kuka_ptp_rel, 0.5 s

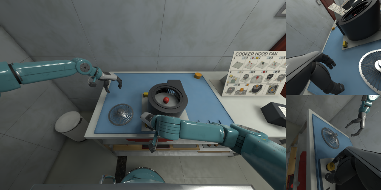R joints 49 29 -76 129 15 -85 42, 376 -31 833, 11 -12 -99, 76 65 0, 19, tips 15 25 124, 16 74 126, 7 44 74. L joints 101 43 -109 84 104 -37 -17, 587 183 904, 0 0 -100, -63 78 0, 60, tips 15 -9 124, 24 -84 125, 7 -84 125. Torso joints 281. Base. Head 0 49. Camera 157 0 1333, 66 0 -75, 0 -100 0

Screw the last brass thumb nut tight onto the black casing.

R: PTP_REL {A1 0.96, A2 -5.94, A3 -1.18, A4 -3.83, A5 0.15, A6 -0.52, A7 -1.64}
R: GRIP(17.4)
R: SET_thumb({thumb_x -0.2, thumb_y -1.1, thumb_z 0.2})
L: PTP_REL {A1 -0.02, A2 0.05, A3 0.04, A4 -0.03, A5 0.08, A6 -0.02, A7 -0.11}
L: GRIP(59.4)
